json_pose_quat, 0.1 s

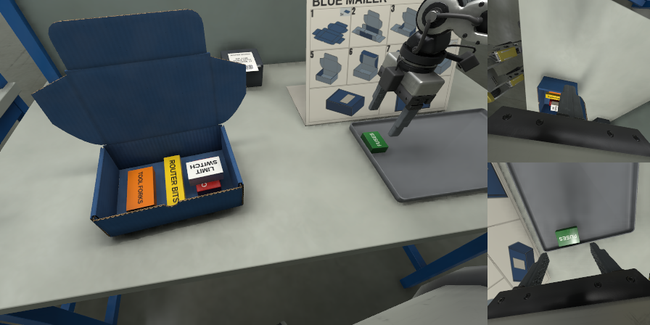R 414 -450 94, 0 1 -100, -98 18 0, 79. L 477 310 203, -2 -35 -94, 100 -6 0, 0. Base. Head -18 50. Camera 113 -24 436, 61 -20 -77, -31 -95 0
{"right": {"position": [0.414, -0.450, 0.094], "rotation": [0.004, -0.641, 0.767, 0.002], "gripper": 0.079}, "left": {"position": [0.477, 0.310, 0.203], "rotation": [0.121, 0.716, 0.676, -0.128], "gripper": 0.000}, "base": [0.000, 0.000, 0.000], "head": [-0.316, 0.871]}

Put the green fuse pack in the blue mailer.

{"right": {"position": [0.415, -0.460, 0.081], "rotation": [0.001, -0.640, 0.768, 0.000]}, "left": {"position": [0.477, 0.311, 0.203]}}
